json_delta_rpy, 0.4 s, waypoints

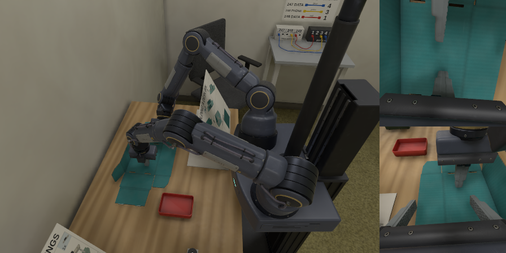R 481 -197 57, 12 75 -65, 99 -11 5, 110. L 540 -126 16, -2 -17 -99, -99 13 0, 0. Base. Camera 349 606 904, 0 -74 -67, -100 1 0

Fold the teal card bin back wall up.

{"right": {"position": {"x": -20.0, "y": 8.8, "z": -20.4}, "rotation": {"roll": 2.2, "pitch": -0.6, "yaw": -0.5}}, "left": {"position": {"x": 26.7, "y": -2.5, "z": 7.9}, "rotation": {"roll": -0.1, "pitch": -0.2, "yaw": -0.1}}, "base": {"forward": 0.1, "left": 0.0, "turn_left": 0.0}}
